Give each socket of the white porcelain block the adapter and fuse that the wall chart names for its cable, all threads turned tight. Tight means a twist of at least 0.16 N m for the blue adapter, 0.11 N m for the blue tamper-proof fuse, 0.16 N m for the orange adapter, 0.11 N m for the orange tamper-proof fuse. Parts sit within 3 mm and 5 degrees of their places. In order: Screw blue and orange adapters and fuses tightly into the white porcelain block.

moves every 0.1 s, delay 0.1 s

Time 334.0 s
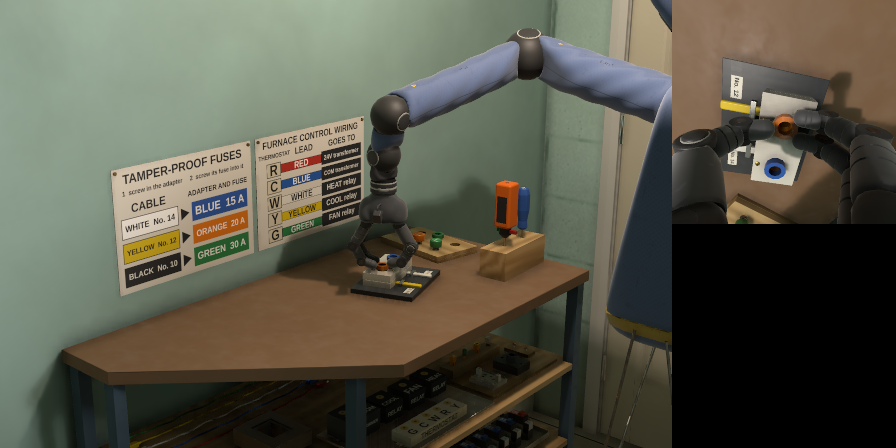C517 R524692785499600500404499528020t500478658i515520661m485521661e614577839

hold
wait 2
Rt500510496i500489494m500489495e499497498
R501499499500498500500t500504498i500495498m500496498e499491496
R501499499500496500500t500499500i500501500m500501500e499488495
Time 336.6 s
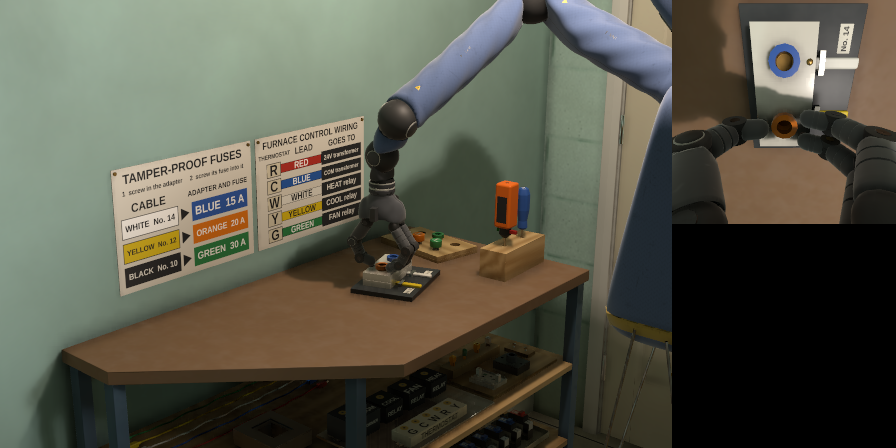C517 R524692785500600500596500472034t500471658i515527660m485528661e610539813

R500499498500447501500
R500498498500447500500
R500498498500447500500
R501499499500446500500e494486472
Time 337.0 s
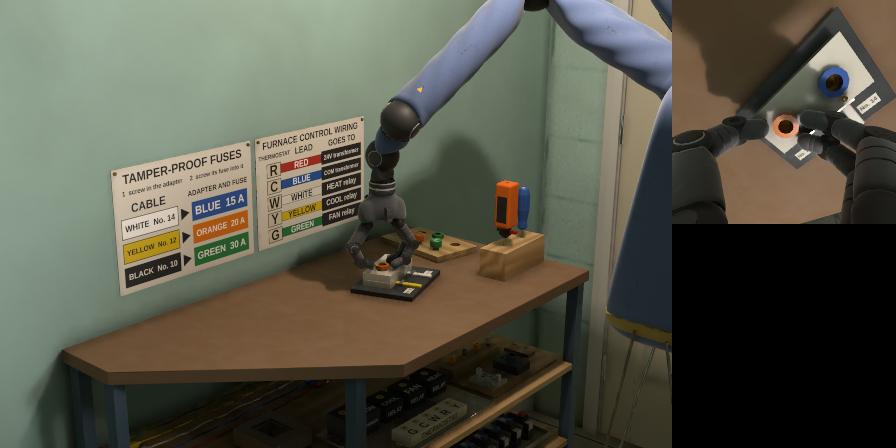C517 R524692784500600500587500549034t500471658i515527660m485528661e608532802

R501498499500446500500
R501498498500447500500
R501499499500449501500
R501499500500451501500e496498489
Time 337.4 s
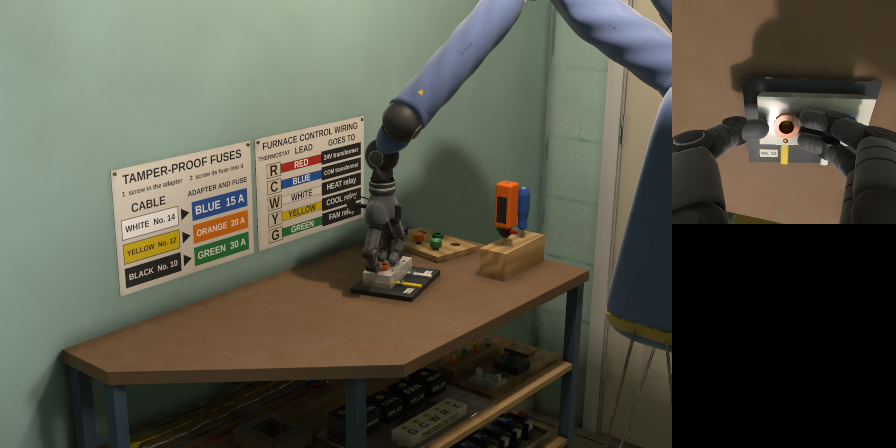C517 R524692784500600500526500597034t500471658i515527660m485528661e607525790

R501499499500453500500e498503500
R500499499500459500500e499506509
R501499499500468500500e500508514
R501499499500481500500e500507512
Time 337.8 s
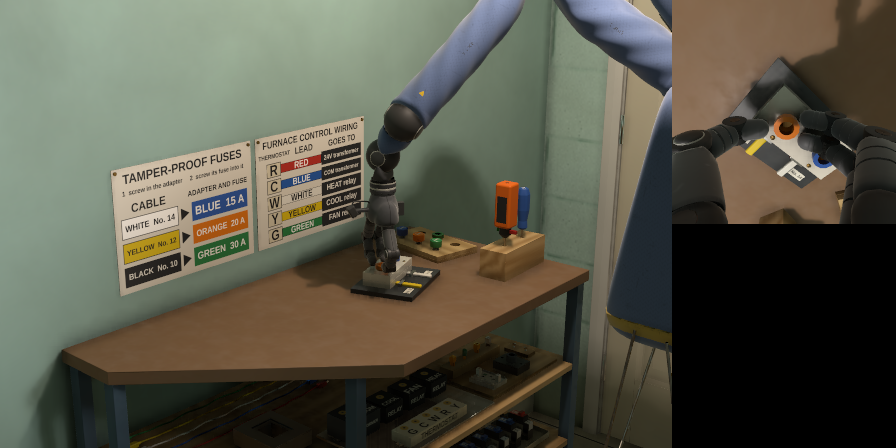C517 R524692784500600500457500590034t500471658i515527660m485528661e607526792

hold
hold
hold
R500499499
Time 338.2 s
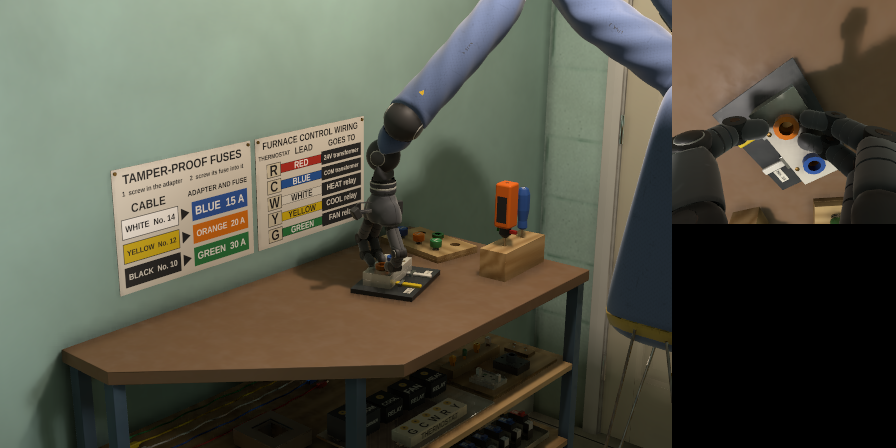C517 R524692784500600500452500588034t500471658i515527660m485528661e607526793

Rt500505501i500495500m500494500
Re499506507
Rt500504500i500495499m500494499e500508512
R501499499500501500500t500503500i500495500m500499500e500509513
R501499498500502500500i500495500m500500499e500509512
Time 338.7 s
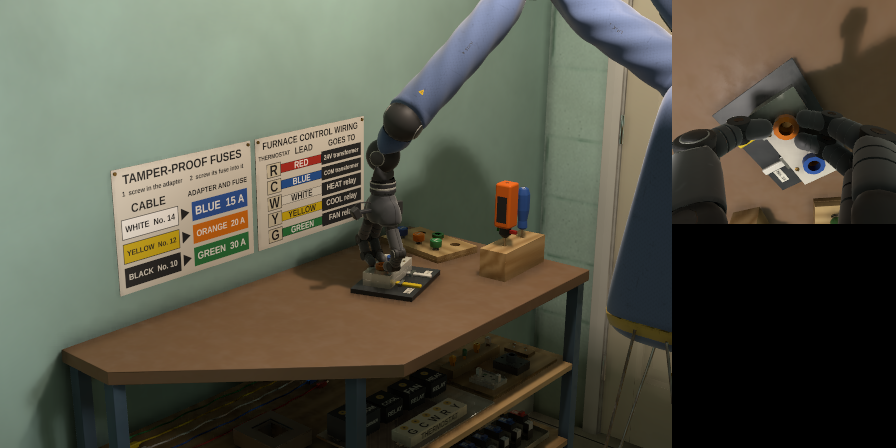C517 R524692784500600500452500588025t500475659i515522660m485523661e608528797

R500499498501503500500t500503500i500495500e499510512
R500500499501505500500t500500499i500499499m500498499e500512515
R500500498500509500500t500505497i500495497m500493498e501515520
R501500498500515500500t500510494i500491495m500489496e502522529
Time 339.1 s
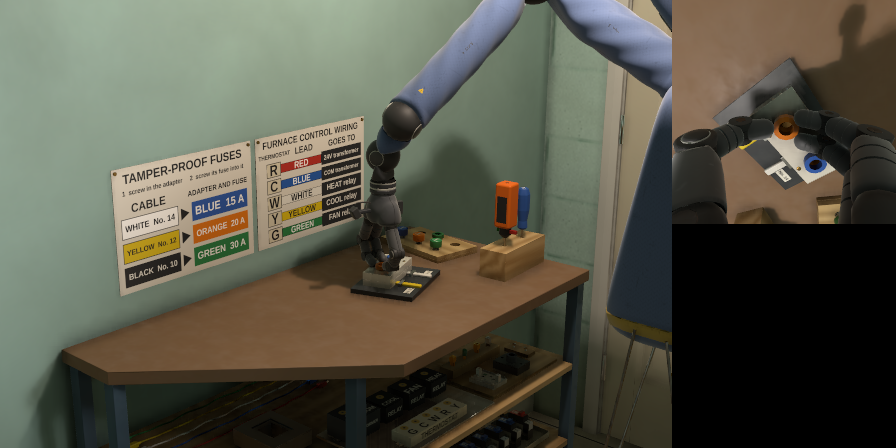C517 R524692784499600500458500591022t500477659i515520660m485523660e609532803

R501500498500525500500t500512493i500489494m500487494e504532540
R501500498500536500500e503534538
R501500498500546500500t500512494i500487494m500486494
R501500498500552500500
